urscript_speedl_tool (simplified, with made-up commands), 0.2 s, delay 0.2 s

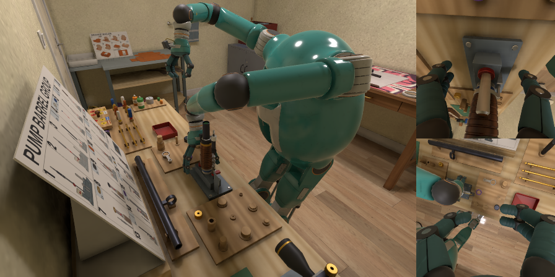R -122 279 888, -10 94 -33, -74 15 65, 45, tips 0 -32 130, 12 30 130, -12 31 130. L -32 569 691, 11 93 -34, 88 6 46, 121, tips 0 70 147, 12 -68 148, -12 -68 148. Base. Camera 617, -1 54 84, 100 1 0

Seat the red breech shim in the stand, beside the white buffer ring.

right: speedl(in_tool([0.000, 0.000, 0.000, 0.00, 0.00, 0.00]), a=5)
right: rq_move(163)
right: set_thumb([0.000, 0.000, 0.000])
right: set_index([0.000, 0.000, 0.000])
right: set_middle([0.000, 0.000, 0.000])
left: speedl(in_tool([0.000, 0.000, 0.000, 0.00, 0.00, 0.00]), a=5)
left: rq_move(11)
left: set_thumb([0.000, -0.047, 0.002])
left: set_index([0.000, 0.043, 0.002])
left: set_middle([0.000, 0.043, 0.003])
set_base([0.000, 0.000, 0.00])
